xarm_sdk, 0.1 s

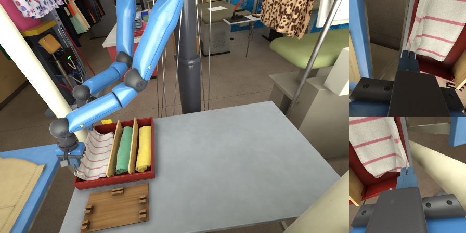R 564 -18 106, 23 -13 -96, 83 -49 26, 2. L 678 180 106, 22 -14 -97, -83 49 -26, 3. Base. Camera 514 821 708, -38 -65 -66, -80 58 -12
right.set_servo_cartesian([563.6, -17.5, 105.9, 164.8, -0.3, 59.4])
right.set_gripper_position(20)
left.set_servo_cartesian([677.6, 179.7, 105.7, -164.9, -0.3, -120.5])
left.set_gripper_position(23)
base.move(0.0, 0.0, 0.0)

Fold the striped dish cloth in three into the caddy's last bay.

right.set_servo_cartesian([551.5, -10.7, 87.4, 164.7, -0.3, 59.4])
right.set_gripper_position(0)
left.set_servo_cartesian([666.2, 185.9, 87.7, -164.8, 0.1, -120.4])
left.set_gripper_position(50)
base.move(0.0, -0.1, 0.0)
